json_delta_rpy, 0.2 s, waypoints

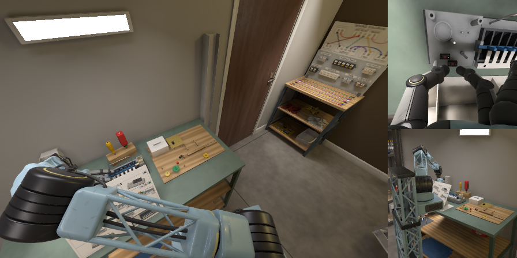R 523 647 98, 5 -14 -99, 34 -93 15, 16, tips 0 -21 176, 30 125 156, 0 19 178, -30 127 155. Base. Camera 20 184 928, 71 -17 -69, -24 -97 0

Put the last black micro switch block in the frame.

{"arm": {"position": {"x": 1.8, "y": -5.1, "z": 12.6}, "grip": 0.11, "thumb": {"thumb_x": 0.0, "thumb_y": -0.5, "thumb_z": -0.3}, "middle": {"middle_x": 0.0, "middle_y": -0.1, "middle_z": 0.0}, "ring": {"ring_x": 0.0, "ring_y": 0.8, "ring_z": -0.8}}}
